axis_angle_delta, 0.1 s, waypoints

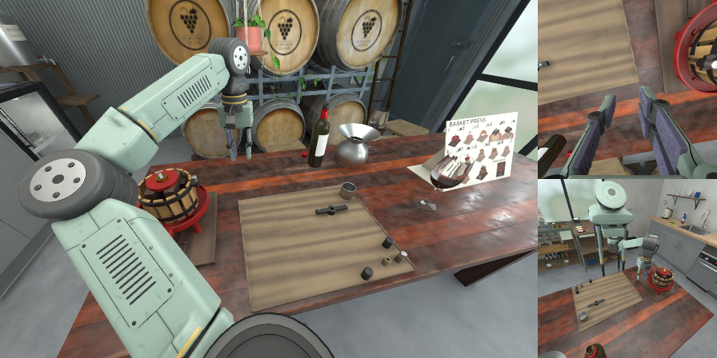R 716 85 260, -1 -1 -100, 3 100 -1, 32. Base. Head 0 40. Camera 241 0 554, 77 0 -64, 0 -100 0

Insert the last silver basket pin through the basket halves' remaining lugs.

position: -3.0 -7.1 -2.1; rotation: -0.02 0.00 1.00 6.4
base: 0.0 0.0 0.0
head: -0.5 -0.2
